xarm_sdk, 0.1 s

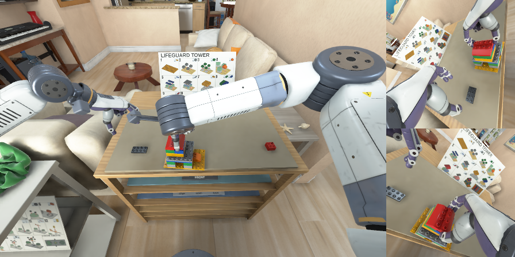R 469 50 132, 0 2 -100, 100 -7 0, 60, tips 16 7 125, 24 82 126, 7 82 125, -10 42 57, -22 41 52. L 505 244 164, 0 0 -100, -71 70 0, 71, tips 15 -4 124, 24 -90 125, 6 -90 125, -10 -40 66, -21 -39 59. Base. Head 0 45. Camera 131 0 521, 71 0 -71, 0 -100 0
right.set_servo_cartesian([468.9, 49.9, 131.9, -180.0, -1.1, 85.9])
right.set_gripper_position(531)
right.move_thumb(15.6, 6.9, 124.7)
right.move_index(23.9, 81.9, 125.5)
right.move_middle(6.5, 81.9, 125.1)
right.move_ring(-9.7, 42.0, 57.5)
right.move_little(-21.8, 41.5, 52.1)
left.set_servo_cartesian([504.6, 243.7, 164.5, 180.0, 0.1, -134.6])
left.set_gripper_position(624)
left.move_thumb(15.3, -4.1, 124.2)
left.move_index(23.9, -89.6, 125.3)
left.move_middle(6.2, -89.5, 124.8)
left.move_ring(-9.7, -40.1, 66.0)
left.move_little(-20.9, -38.9, 59.5)
base.move(0.0, 0.0, 0.0)
head.move(0.1, 45.0)

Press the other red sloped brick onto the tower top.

right.set_servo_cartesian([468.9, 51.0, 130.9, -180.0, -1.3, 85.9])
right.set_gripper_position(402)
right.move_thumb(15.2, 13.2, 124.7)
right.move_index(23.6, 78.9, 125.5)
right.move_middle(6.4, 78.4, 124.4)
right.move_ring(-9.8, 42.1, 57.3)
right.move_little(-21.2, 40.7, 52.6)
left.set_servo_cartesian([504.7, 243.7, 164.2, 180.0, 0.1, -134.6])
left.set_gripper_position(622)
left.move_thumb(15.2, -4.1, 124.2)
left.move_index(23.9, -90.2, 125.3)
left.move_middle(6.1, -90.1, 124.9)
left.move_ring(-9.8, -40.0, 65.9)
left.move_little(-21.4, -39.0, 59.0)
base.move(0.1, -0.1, 0.0)
